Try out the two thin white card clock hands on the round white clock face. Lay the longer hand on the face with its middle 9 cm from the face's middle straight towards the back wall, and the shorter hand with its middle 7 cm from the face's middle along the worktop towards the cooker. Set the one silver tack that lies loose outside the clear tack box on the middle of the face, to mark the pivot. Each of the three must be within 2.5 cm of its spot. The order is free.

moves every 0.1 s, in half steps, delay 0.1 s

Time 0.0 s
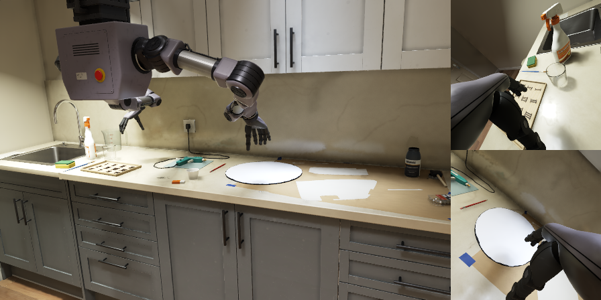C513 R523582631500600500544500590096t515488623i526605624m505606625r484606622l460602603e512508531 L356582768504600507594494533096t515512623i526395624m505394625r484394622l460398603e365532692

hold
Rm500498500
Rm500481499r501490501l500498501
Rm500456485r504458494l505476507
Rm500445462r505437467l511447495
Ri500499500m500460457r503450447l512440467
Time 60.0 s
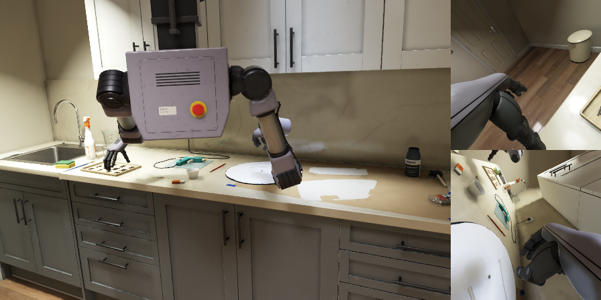C513 R535592672508579561429461559023t515528624i522566625m505566625r489540566l473538559e546592555 L358608677500600508571494570096t515512623i526395624m505394625r484394622l460398603e399559613

hold
hold
hold
hold
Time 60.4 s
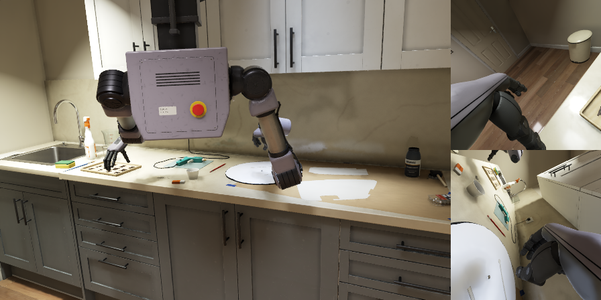C513 R535593672508579561429461559023t515528624i522566625m505566625r489540566l473538559e546592555 L358608677500600508571494570096t515512623i526395624m505394625r484394622l460398603e399559613

hold
hold
hold
hold
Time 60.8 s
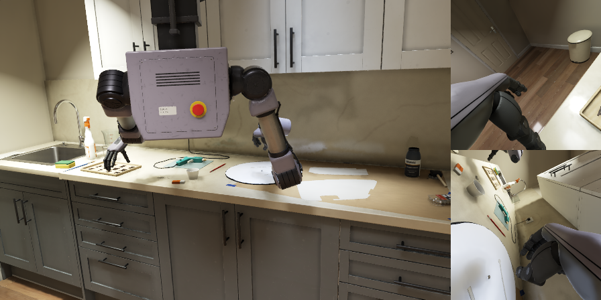C513 R535593672508579561429461559023t515528624i522566625m505566625r489540566l473538559e546592555 L358608677500600508571494570096t515512623i526395624m505394625r484394622l460398603e399559613

done
